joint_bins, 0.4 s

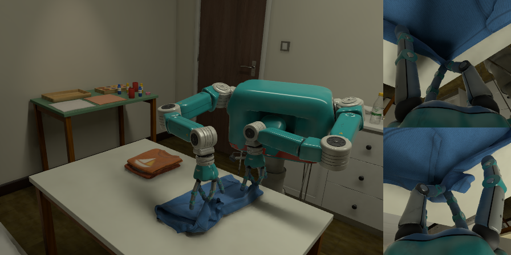R joints 76 40 -62 82 82 -84 -13, 547 -135 87, 8 15 -99, 37 91 17, 0, tips 0 -13 121, 76 0 122, 0 -1 123, -75 0 122. L joints 81 11 -75 106 -103 99 -3, 293 -29 49, 4 10 -99, -38 -92 -11, 0, tips 0 3 122, 81 0 120, 0 -7 124, -75 0 122. Torso joints 377. Base. Camera 1397 164 655, -87 -37 -33, -41 91 3

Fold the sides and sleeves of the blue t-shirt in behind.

115 143 132 145 128 138 127 0 128 128 128 128 128 128 128 128 128 128 128 128 140 120 117 119 134 120 134 0 128 128 128 128 128 128 128 128 128 128 128 128 128 128 128 128
